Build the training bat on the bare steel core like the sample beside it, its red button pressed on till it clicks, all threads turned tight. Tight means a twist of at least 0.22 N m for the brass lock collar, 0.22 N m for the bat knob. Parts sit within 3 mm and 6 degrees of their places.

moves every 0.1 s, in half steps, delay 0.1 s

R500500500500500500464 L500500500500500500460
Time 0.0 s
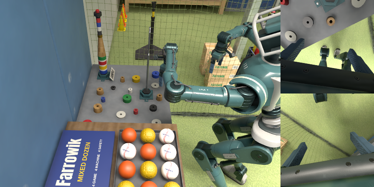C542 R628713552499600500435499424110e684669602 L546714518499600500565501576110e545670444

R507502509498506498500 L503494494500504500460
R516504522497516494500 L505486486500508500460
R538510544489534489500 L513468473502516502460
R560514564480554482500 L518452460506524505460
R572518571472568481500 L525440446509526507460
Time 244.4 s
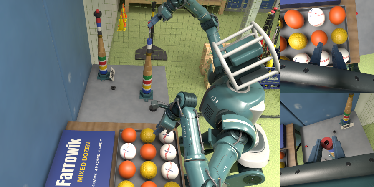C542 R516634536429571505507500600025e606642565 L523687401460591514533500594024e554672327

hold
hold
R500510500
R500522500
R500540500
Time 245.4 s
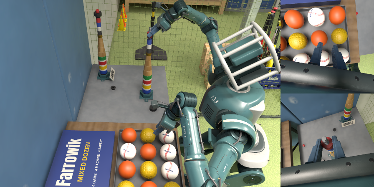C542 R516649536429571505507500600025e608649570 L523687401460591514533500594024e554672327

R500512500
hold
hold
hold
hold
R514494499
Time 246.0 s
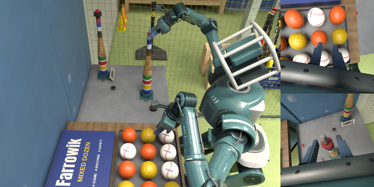C542 R516651536429570506507499600044e608650571 L523687401460591514533500594024e554672327

R530490499e520498502
R552484503e533504507
R565482510498496500508e541516514
R562490520498492500500
R547506531500490498500
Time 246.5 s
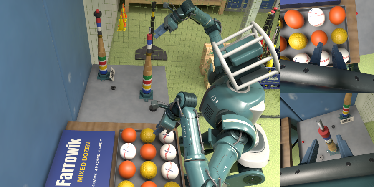C542 R526648537429570505506500600046e614652572 L523687401460591514533500594024e554672327

R522528542500486498500
R499544552500482500500
R477562556500480500500
R459572554500480500500
R447580549500480500500
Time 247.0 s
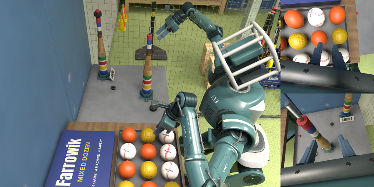C542 R530656548429570495493500600052e622664577 L523687401460591514533500594024e555672327

R440580542500482500500
R436580536500484500500
R433580530500484500500
R431582524500486500500e470502499
R432582518500486500500e466496497
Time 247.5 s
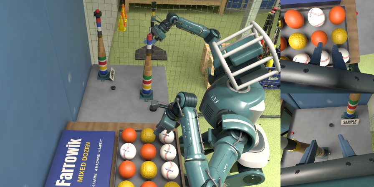C542 R513679559432571482475500597052e619671578 L523687401460591514533500594024e555672327

R431580511500488500500
R431580507500490502500
R429584503502490502500
R430584499502492500500
R430582493500494500500
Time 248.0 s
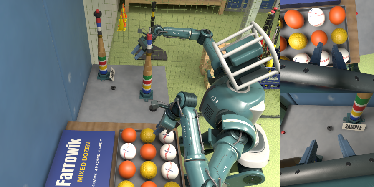C542 R494701562434571476465500594052e607671577 L523687401460591514533500594024e554672327

R431584489500494500500
R431584485500494502500
R433584482500494502500
R436584478
R440586476500498500500e433532465
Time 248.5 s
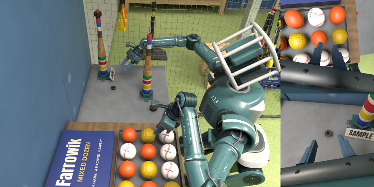C542 R477723559435571472460500592052e589677572 L523687401460591514533500594024e554672327

R446580477500496500500
R454574478
R467558483500498500500
R479538490500498502500
R490516497
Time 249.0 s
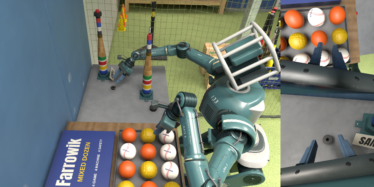C542 R465742553436571470458500591052e574687563 L523687401460591514533500594024e554672327

R498506498
R500498500502500500500
hold
hold
R493510493
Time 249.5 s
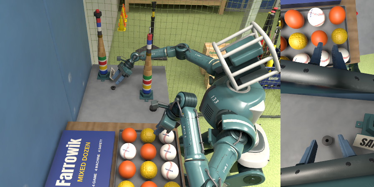C542 R464743553436571470457499590052e573688562 L523687401460591514533500594024e554672327

R485520489
R479538484
R479548484
R485546489
R492536495
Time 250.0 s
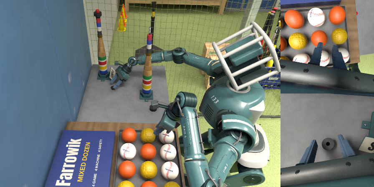C542 R461750550436571470457500590052e568693558 L523687401460591514533500594024e554672327

R498520500500500500500
hold
hold
R502498502500500500467
hold
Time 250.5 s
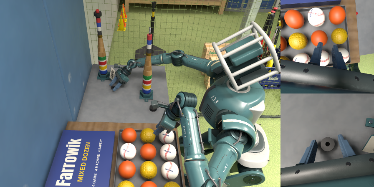C542 R460755549436571470457500590052e567696555 L523687401460591514533500594024e554672327

R500500500
hold
hold
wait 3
R500486500
R500466500
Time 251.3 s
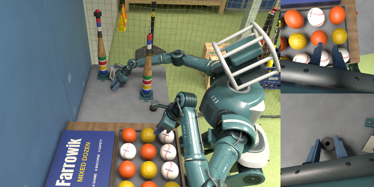C542 R460755550436571470457500590033e567696555 L523687401460591514533500594024e554672327

R502436502
R504414504
R505396507500502500500
R507388509
R509384511500504500500
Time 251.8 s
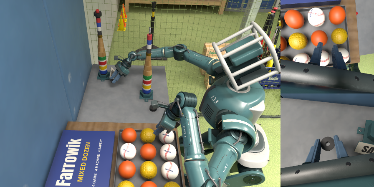C542 R460738550436571470457500590033e570686559 L523687401460591514533500594024e554672327

R513388511e517436510
R515388513498504498500e518442506
R517386514e518448504
R521388514500504500500e520448504
R525390514500504500500
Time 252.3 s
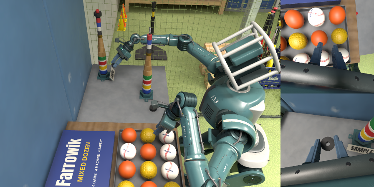C542 R464708554435571472460500592033e574671562 L523687401460591514533500594024e555671327

R529392513500504500500
R533392509500504500500
R538392506500504500500
R542394504500504500500
R546396500500506500500
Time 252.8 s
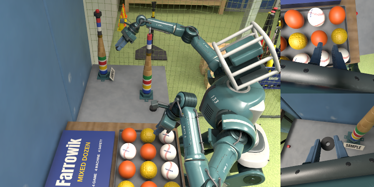C542 R471682556434571474463500593033e581659563 L523687401460591514533500594024e554672327

R551400495500506500500
R555402487500506500500
R560406482500508500500
R565410476500510500500e546456498
R567416468500512500500
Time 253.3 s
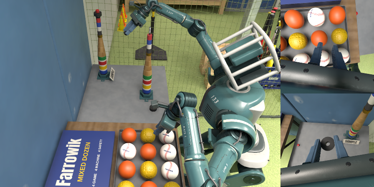C542 R486653554433571478469500595033e590649563 L523687401460591514533500594024e554672327

R572422463500516500500
R576430459500518498500
R579440455500522498500
R579450449500528500500
R567470454500530500500
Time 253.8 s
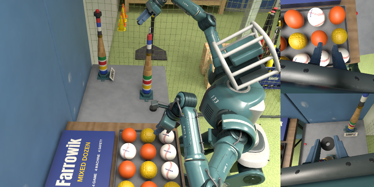C542 R505633545430571489484500599033e603639562 L523687401460591514533500594024e555672327

R552488463498530500500e524488496
R528508477498522498500e508500501
R511516487500514500500e500506504
R500514496500508500500e498506504
hold
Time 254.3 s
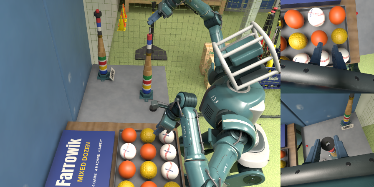C542 R517630536429570505506500600033e609637562 L523687401460591514533500594024e554672327

hold
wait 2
R500504500
R500508500
R500512500
R500512500
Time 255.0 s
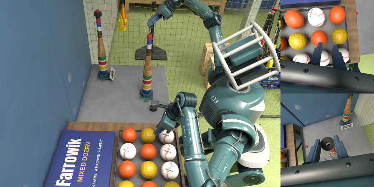C542 R517632536429571506508500600033e609638563 L523687401460591514533500594024e554672327

R500512500
R500512500
R500512500
R500510500
hold
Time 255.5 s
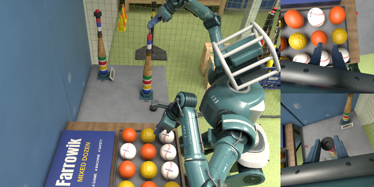C542 R517635536429570506508500600033e609639564 L523687401460591514533500594024e554672327

hold
hold
R500510500
R500520500
R500532500
